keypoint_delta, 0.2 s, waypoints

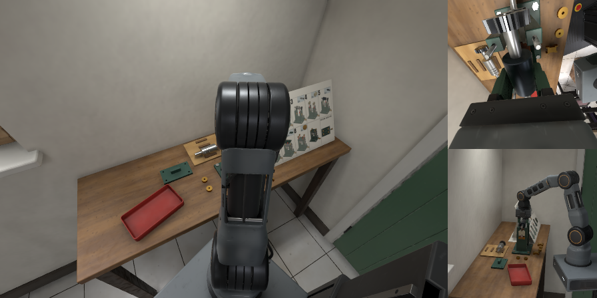R 51 497 534, 0 100 0, 46 0 -89, 40. Base. Head -45 46. Camera 1443, 0 72 70, 100 0 0

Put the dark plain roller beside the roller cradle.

R490440511505500489495500507 B500500500 E502500
